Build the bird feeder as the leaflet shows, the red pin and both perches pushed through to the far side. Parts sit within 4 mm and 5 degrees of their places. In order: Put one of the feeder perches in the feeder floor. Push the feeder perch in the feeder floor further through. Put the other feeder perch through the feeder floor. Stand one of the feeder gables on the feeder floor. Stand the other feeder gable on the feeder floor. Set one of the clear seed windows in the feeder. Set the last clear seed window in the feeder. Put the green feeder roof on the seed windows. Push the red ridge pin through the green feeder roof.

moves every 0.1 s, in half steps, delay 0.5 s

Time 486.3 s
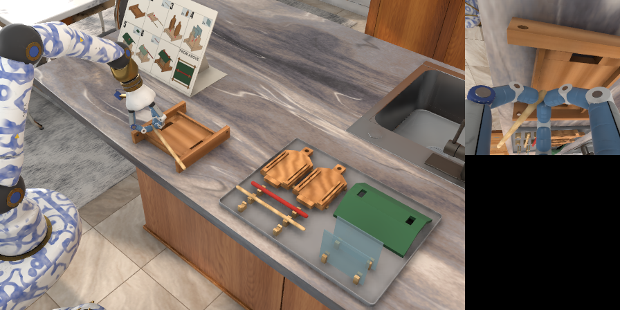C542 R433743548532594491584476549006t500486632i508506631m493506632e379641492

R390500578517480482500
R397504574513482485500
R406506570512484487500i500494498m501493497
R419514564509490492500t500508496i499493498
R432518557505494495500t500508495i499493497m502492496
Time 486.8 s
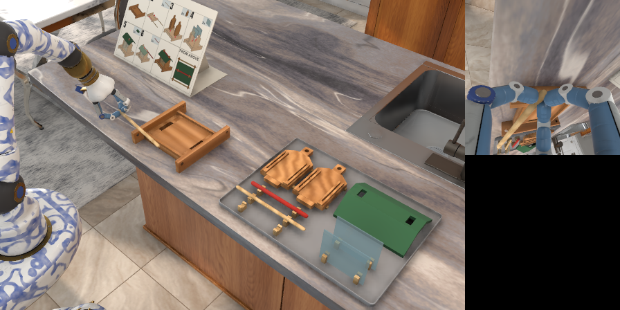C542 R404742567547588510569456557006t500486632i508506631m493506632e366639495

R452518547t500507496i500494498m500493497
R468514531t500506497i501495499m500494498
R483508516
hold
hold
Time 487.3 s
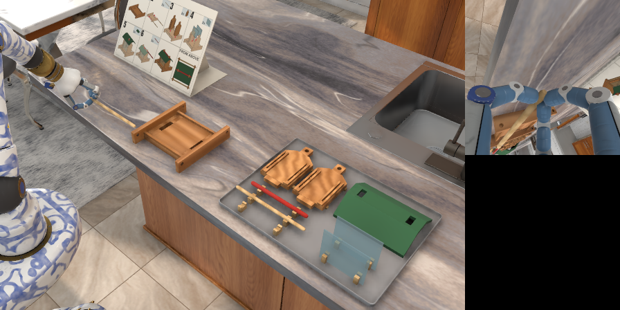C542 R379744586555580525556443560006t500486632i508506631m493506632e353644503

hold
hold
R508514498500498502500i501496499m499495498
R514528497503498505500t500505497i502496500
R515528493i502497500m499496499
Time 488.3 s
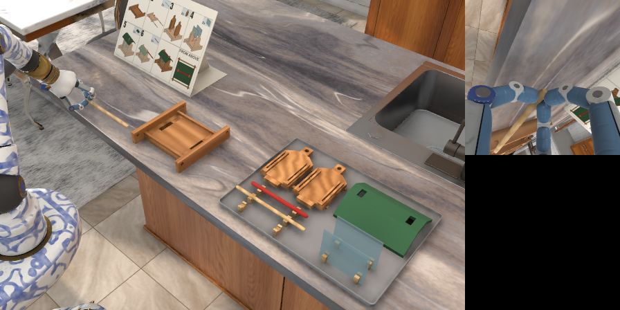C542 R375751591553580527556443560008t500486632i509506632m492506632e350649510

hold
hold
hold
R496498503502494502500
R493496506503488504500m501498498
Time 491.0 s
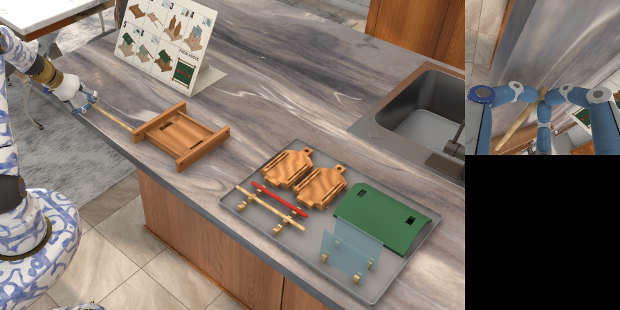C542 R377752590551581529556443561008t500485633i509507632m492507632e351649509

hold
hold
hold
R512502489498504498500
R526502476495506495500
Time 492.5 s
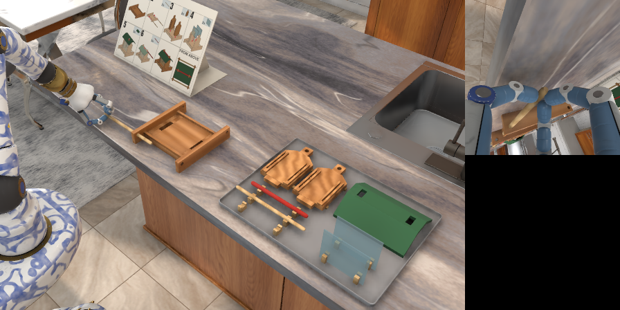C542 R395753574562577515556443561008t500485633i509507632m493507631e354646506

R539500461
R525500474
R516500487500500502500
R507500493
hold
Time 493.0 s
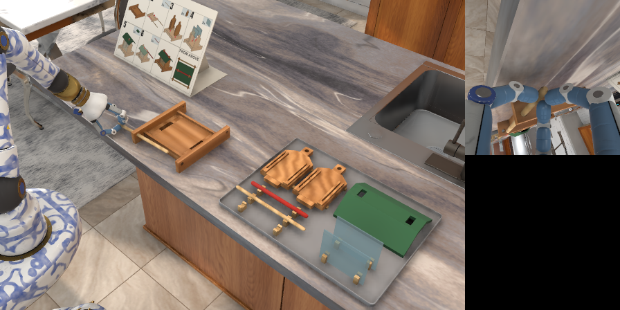C542 R408753561564576512556443560007t500486633i509507632m493506631e357643502

hold
hold
R504500499496496499500
R506500499490494500500i498498498m499498502
R507500496488494500500
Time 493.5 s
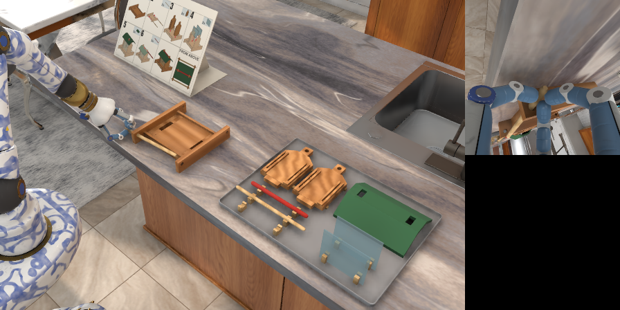C542 R413753557563577513556444560007t500486633i509506632m493506630e359641498

R505500497490494500500t500504497i498497497m500498501
R505500497492496500500
hold
Rt500503498i499497498m499499500
hold
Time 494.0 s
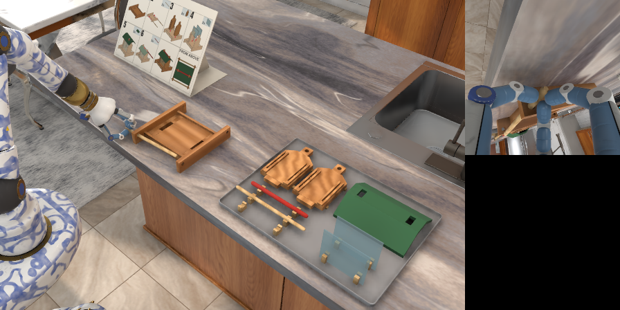C542 R414752556562577512554446564008t500486633i509507632m493506631e360641498

Ri500497499
Rm499499501
hold
R502498500505498503500
R504498497508498509500
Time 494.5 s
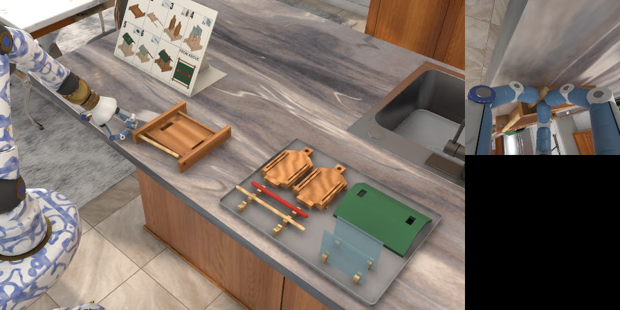C542 R415752556562578509553449568008t500486633i509507631m492507631e361641498

R503498495508500511500
R504498497508500511500
hold
R502500500503500504500
hold
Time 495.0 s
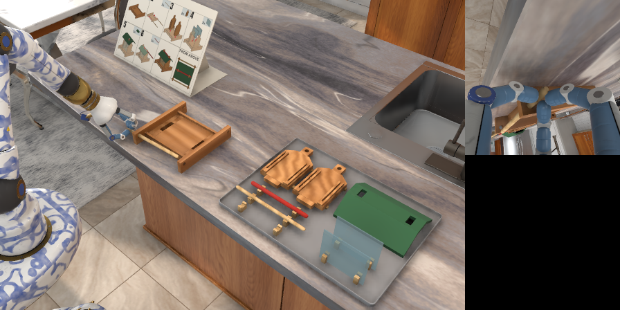C542 R415752556562578511553449568008t500486633i509507631m492507632e361641498

hold
hold
R502500500505498505500
R502498498510498508500
R502498498508498509500
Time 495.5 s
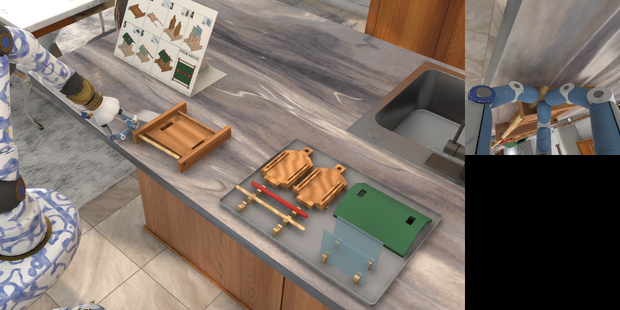C542 R415752556556582515557449565008t500486633i509507632m492507632e362639495

hold
hold
hold
R498500500497502496500
R498502502493504493500
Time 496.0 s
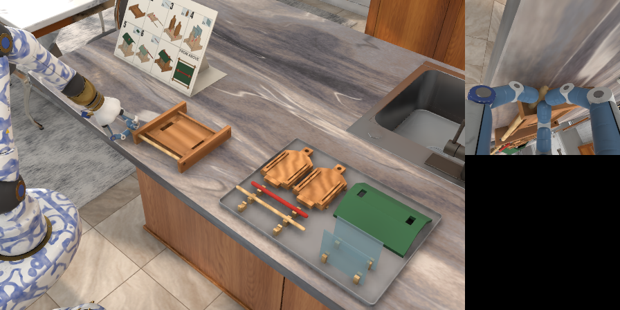C542 R415752555553583519558449563008t500486633i509507632m492507632e363638493

R499502504493504493500
R500502502493502493500
R500500500495502497500
hold
hold
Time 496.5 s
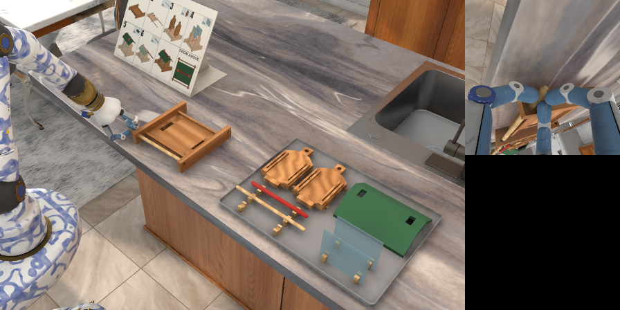C542 R415752555552583519558449563008t500486633i509507632m492507632e363638492

R500500500495502497500
R498500502493502493500
R498500502495502495500
hold
hold
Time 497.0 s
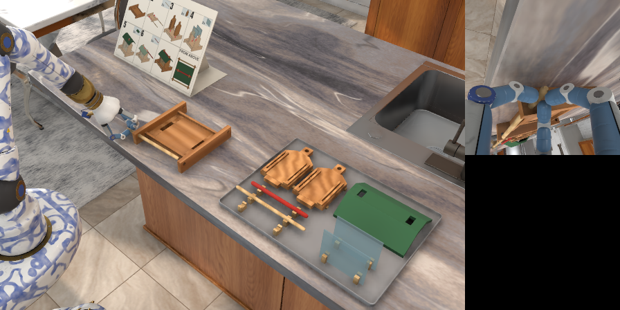C542 R415752556556582513558450564008t500486633i509507632m492507632e363639495

R502500500m501499499
hold
hold
R500498500495502497500
R500498500493504495500
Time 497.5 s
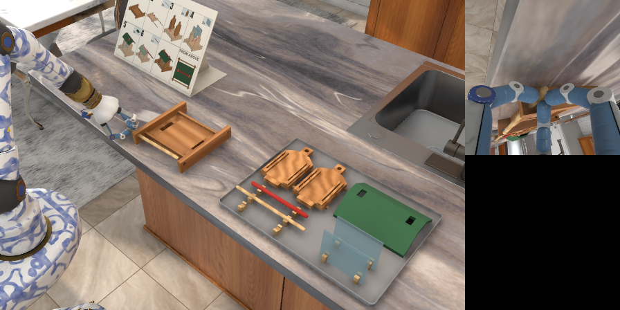C542 R415752556559580510557450565008t500486633i509507632m492507632e362640497

hold
Rm500498499
hold
hold
R502500498505496505500
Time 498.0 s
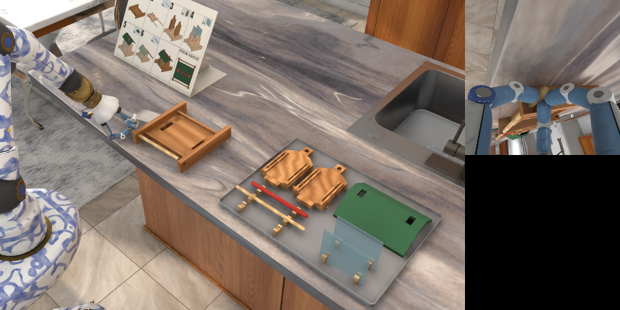C542 R415752556560580508557451566008t500486632i509507632m492507632e362640497

R502500498508494509500
R501498496508496509500
hold
R500500500
hold
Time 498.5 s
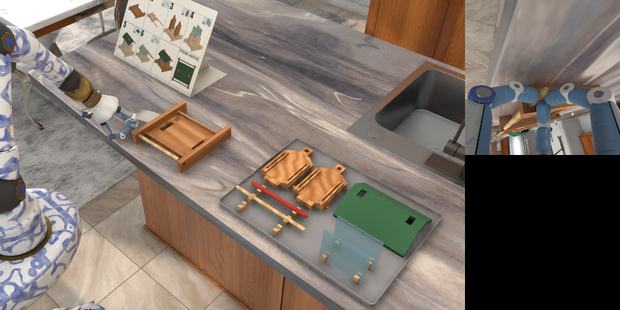C542 R415752556560580507557451566008t500486633i509507632m492506631e362641498

hold
R500500500503500504500i499497498m500499501
R502500502505502505500
hold
R500502500502500502500
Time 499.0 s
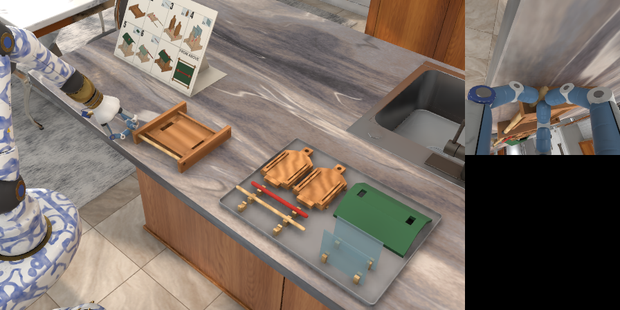C542 R415752555556582512558451565008t500486633i509507632m492506631e363639495

hold
hold
hold
R498496500t500505497i497496497m502498499
R496492503m503498498
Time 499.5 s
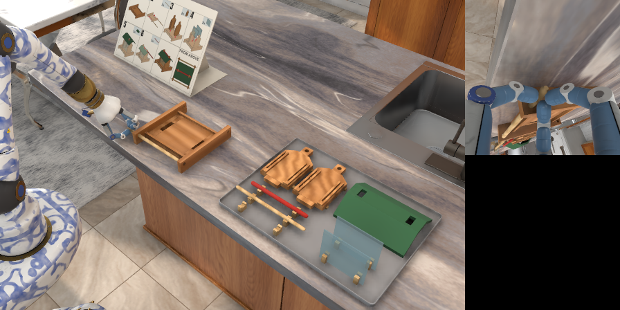C542 R415752556554583513560451563008t500486633i509507632m492506631e363639495

R496492503t500501499i499499499m501499499
Rt500499500i501500500m499501500
Rt500498500i502501501m498501501
Rt500497500i503501501m497502501
Rt500497500i504502500m497502500
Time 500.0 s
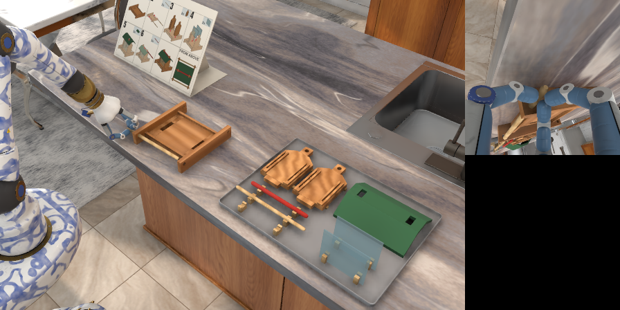C542 R415751556554583514560451563007t500486633i509507631m493506632e363639494

Rt500495500i506502501m492504501
Rt500497500i506502501m492503501
hold
hold
R500500500
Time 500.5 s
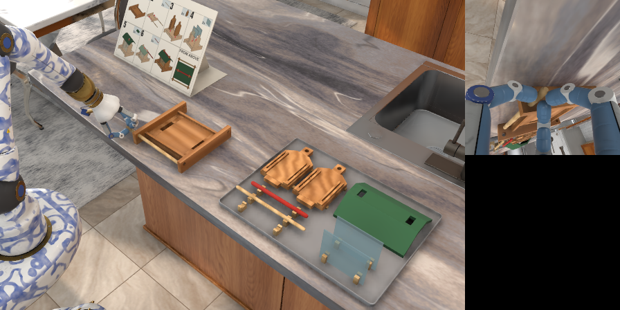C542 R414751556554583514560451563011t500483633i510508631m491507632e363639494

R499502504504498499500
R497504507508494498500
R497504505508494498500
hold
hold
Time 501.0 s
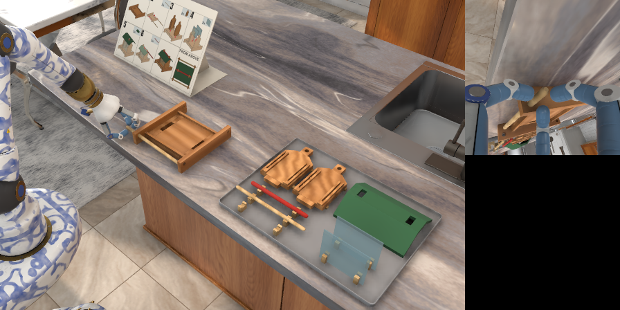C542 R414751556554583514560451563023t500480633i516510632m483510633e363639494

hold
R500500498502500498500
R502500498t500504500i498499501m502498500
Rt500506500i496497501m504497500
Ri496497500m504497500
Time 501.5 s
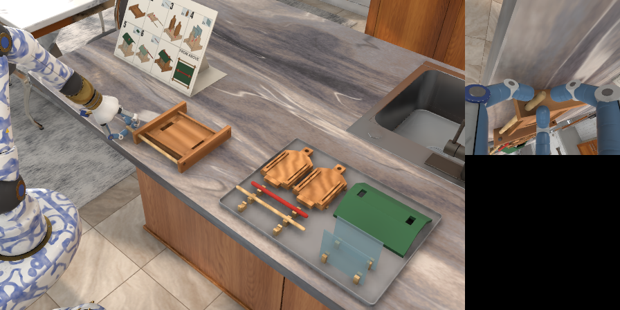C542 R414751557554582519557447563024t500480633i517510632m483510633e362638494

Rt500504500i495497500m505497500
Rt500502500i495497500m505497500
Rt500500499i499499499m501499499
Rt500502498i497498497m502498497
Rt500504497i495497495m504497496
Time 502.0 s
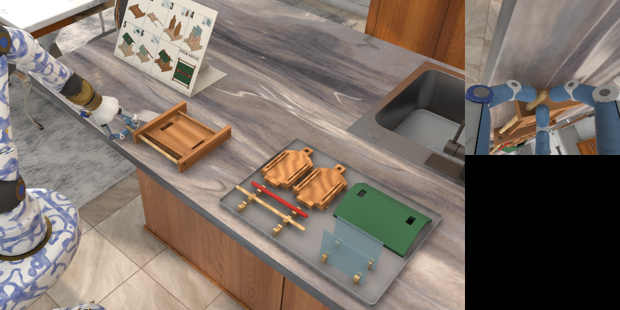C542 R414752557555581520557446563017t500484633i514509633m485509633e362638494

Rt500506496i494496495m506496495
Rt500505497
Rt500506497i496496497m504495496
Rm503495497
hold
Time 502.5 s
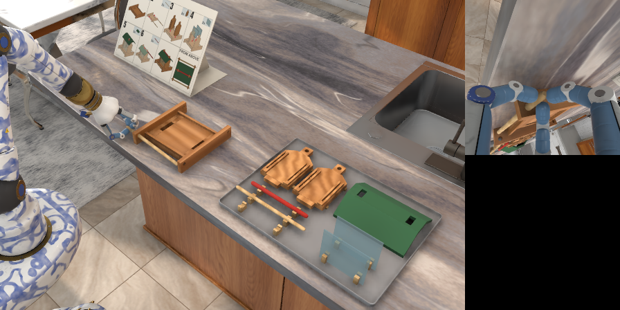C542 R414752557555581520557446563011t500485632i511507632m489507632e362638494

Ri497495498m502494497
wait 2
R502500498497498496500t500505497i498496498m500495498
R502502498494496493500t500504498i499497499m500495499
R501502496492496491500i500497499m499495499
R503502495494498493500m499496499
R502502498497498496500i501497499
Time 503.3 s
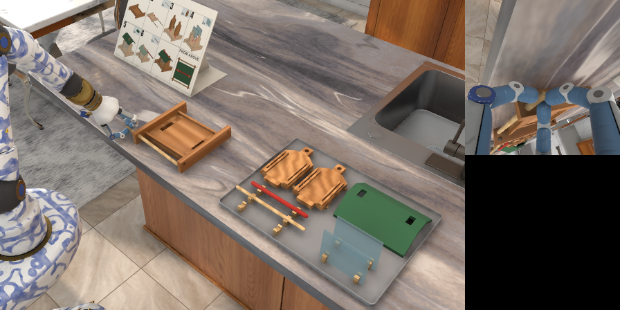C542 R414752557555581520557446563008t500486632i509506631m491507631e362638494

hold
R500500500498500498500
Ri500497500
hold
Rm499497499
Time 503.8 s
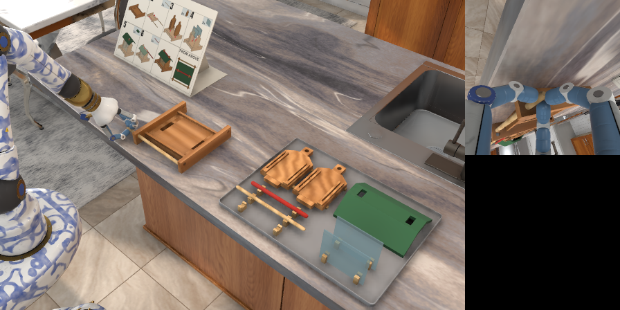C542 R415752556559579518552446566009t500486633i510506632m491507632e361639495

hold
R500500498500496498500
R499500496500492498500
R501500496
R502500498498498500500
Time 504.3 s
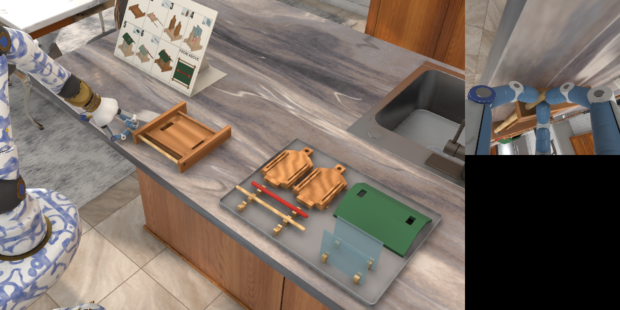C542 R415752556559579517551447567009t500486633i510506632m491507632e361639496

hold
hold
R500500498
R502500498500502498500
R505500495
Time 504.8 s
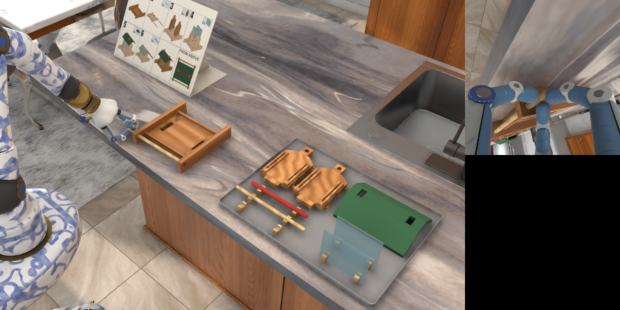C542 R415752556560578519548446569010t500485633i510506632m490507632e360639495

R507500494
R505500495
hold
hold
R502500498493496495500
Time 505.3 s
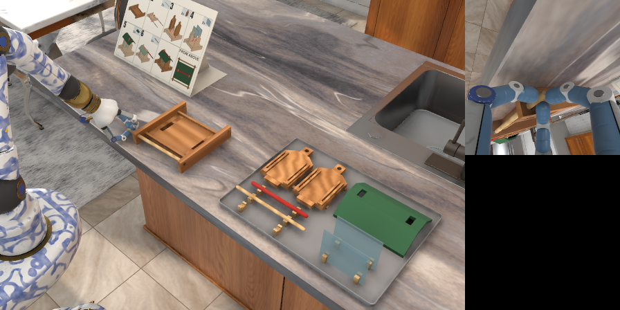C542 R415752555560578518548447569010t500485633i510506632m490507632e360639495

R504500497484492491500t500503498m499497500
R504500497477488488500m499498500
R504502497475486489500i500497499
R504500497479488488500
R504500497483492489500
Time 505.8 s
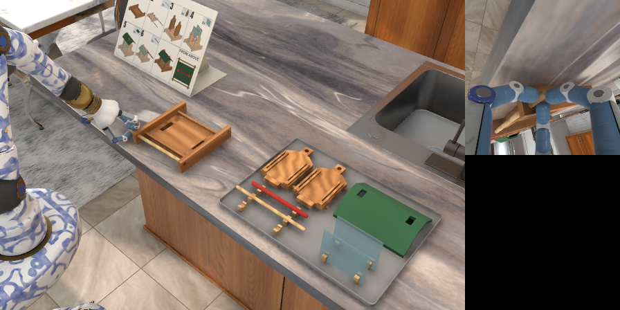C542 R416752555560578518548447569010t500486633i510506632m490507632e361639495

R502500500491496494500
R500500500495498497500
hold
hold
Rt500503498i500497499
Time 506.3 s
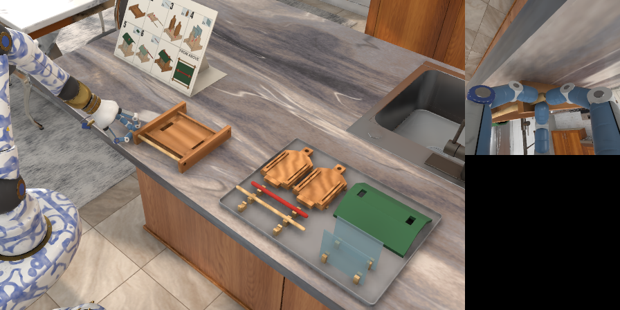C542 R417752554566574511536456582011t500485633i510507632m489505632e360641499

Rt500501500i499500500
Rt500499500i500501500m499500500
Rt500498500i501502500m499501500
Rt500497500i502502500m498501500
Rt500497500i503502500m497502500
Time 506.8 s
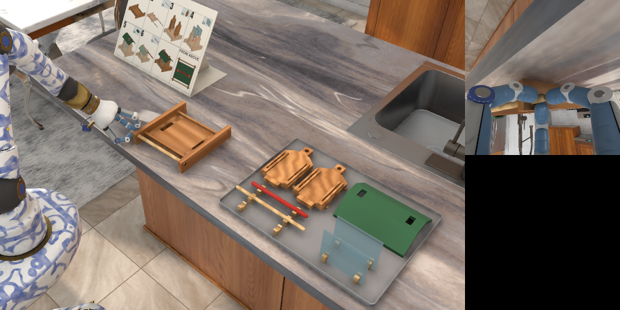C542 R417753553568573509533459585011t500485633i511507632m488505632e360642500

Ri504502500m496503500
Ri504501500
hold
hold
R500500502m499501501
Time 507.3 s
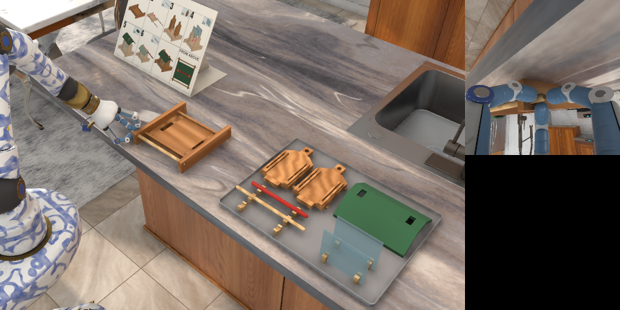C542 R417753553568573509533459585013t500484633i511508633m488506632e359642500

R489500508505502503500
R479498517507504505500
R476498521509506504500
R484496522509506504500
R500492520509506506500
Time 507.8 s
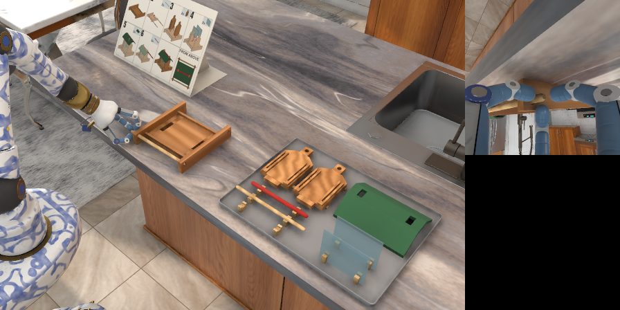C542 R417753553568573509533459585021t500481633i516510633m484509632e359642500

R514488520509508506500
R520492508507506505500
R520496496
R518498486
R518498486
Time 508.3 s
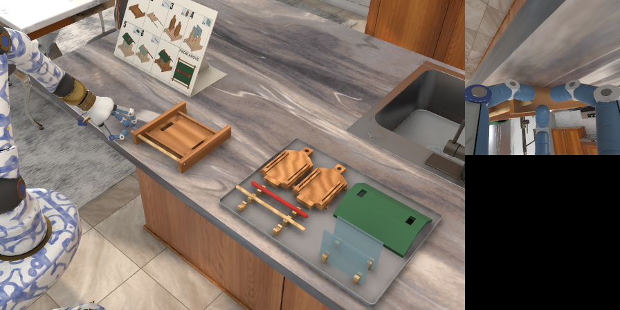C542 R413752558566574511538455581022t500481633i516510633m484509633e359642500

R512498491
hold
R500500498
hold
R500498500
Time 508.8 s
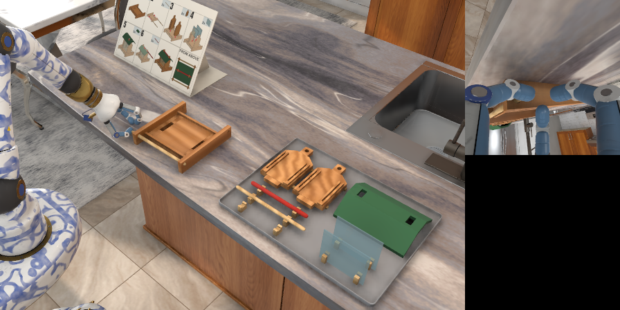C542 R417751559564576511542453577022t500481633i516510633m484509633e361641499

R495486505502502502500
R489472508503502505500
R495460503505506515500
R505452493509510523500t500499500i501500500m499501500
R517452482512512526500
R525458474510510527500
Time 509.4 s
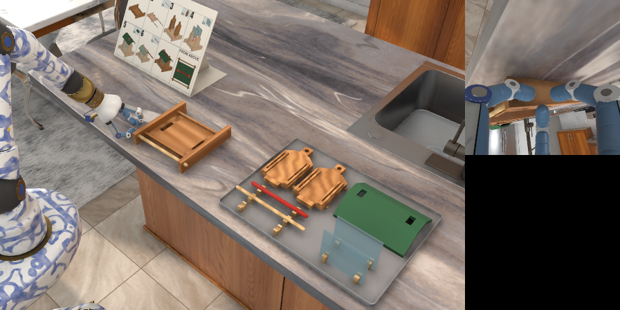C542 R419750558564576512542453577022t500481633i516510633m484509633e361641499

R541476463506506519500
R557492451500504510500
R571502438497502507500
R581506428495502505500
R586508423495500503500
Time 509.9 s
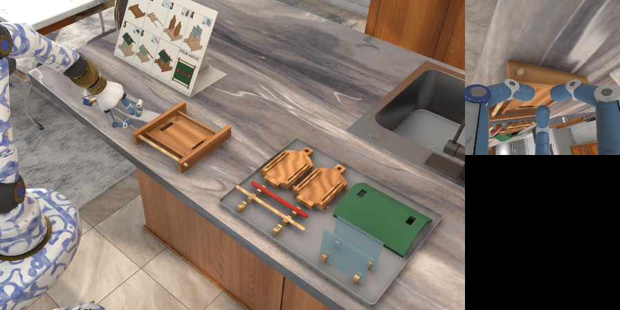C542 R419739556551585513556456570023t500480633i517510633m483510633e365636488

R586508423495500503500
R587508425495502503500
R587506425496502503500
R586506423495502503500
R588506423495500503500
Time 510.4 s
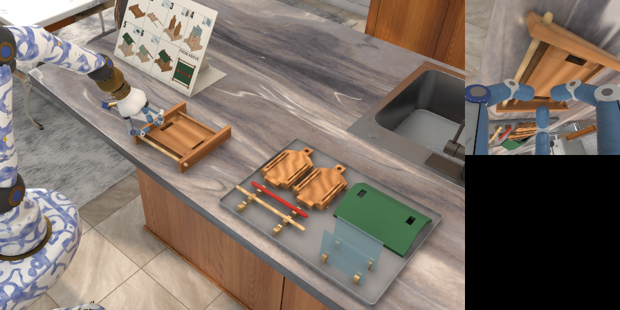C542 R436738542544589511561462569024t500480633i517510633m483510633e371634480

R587508425495500503500
R587508425496502503500
R586506423495502503500
R587506425495500503500
R583506428495500503500e558524476
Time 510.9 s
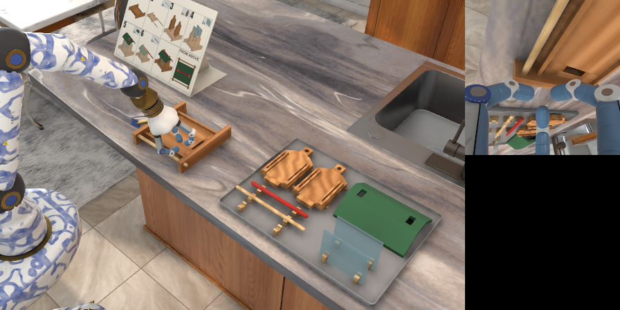C542 R457740524541591508563466570024t500480633i517510633m483510633e380635477

R576506431
R558504447498502500500
R538502468498500500500
R519500484
R509502492
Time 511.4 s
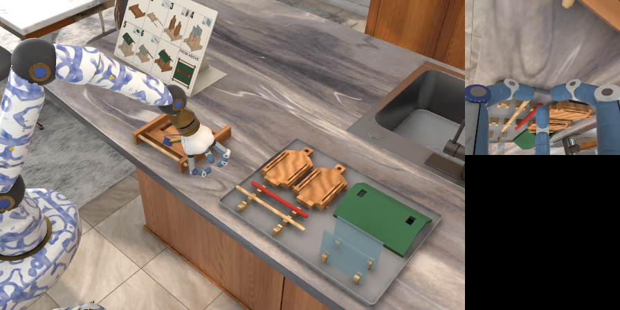C542 R483743503537593503565472571024t500480633i517510633m483510633e394640474

hold
hold
hold
R507512505
R517526511500502500500
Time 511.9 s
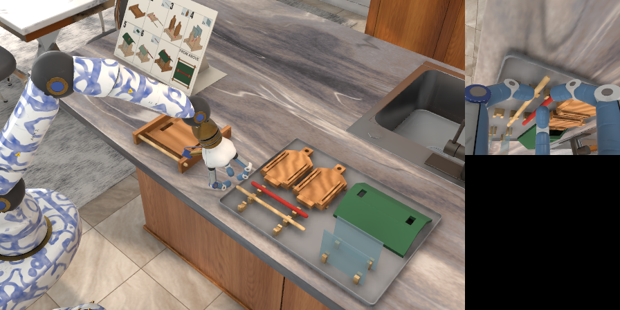C542 R495744493535594502565474571024t500480633i517510633m483510633e404644470

R521534512
R518534509
R513530503500500500500
R511526502
R506516501
hold
